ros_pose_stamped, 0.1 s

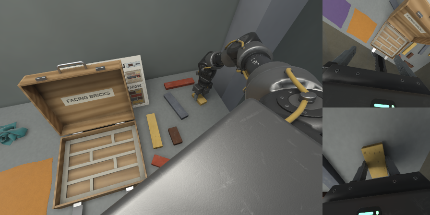R 455 -616 19, 0 1 -100, -14 -99 -1, 50. L 565 246 576, 0 0 -100, 0 -100 0, 110. Base. Head -37 54. Camera 108 -44 776, 46 -35 -81, -61 -80 0
right_pose: {position: {x: 0.4548, y: -0.6161, z: 0.0188}, orientation: {x: -0.997, y: 0.072, z: 0.002, w: 0.003}}
right_gripper: {position: 0.0495}
left_pose: {position: {x: 0.5653, y: 0.2457, z: 0.5763}, orientation: {x: -1.000, y: 0.000, z: 0.000, w: 0.000}}
left_gripper: {position: 0.1100}
base: {forward: 0.0000, left: 0.0000, turn_left: 0.000}
head: {pan: -0.650, tilt: 0.950}

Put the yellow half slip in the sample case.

right_pose: {position: {x: 0.4552, y: -0.6157, z: 0.0221}, orientation: {x: -0.997, y: 0.072, z: 0.002, w: 0.003}}
right_gripper: {position: 0.0397}
left_pose: {position: {x: 0.5652, y: 0.2459, z: 0.5763}, orientation: {x: -1.000, y: 0.000, z: 0.000, w: 0.000}}
head: {pan: -0.648, tilt: 0.949}
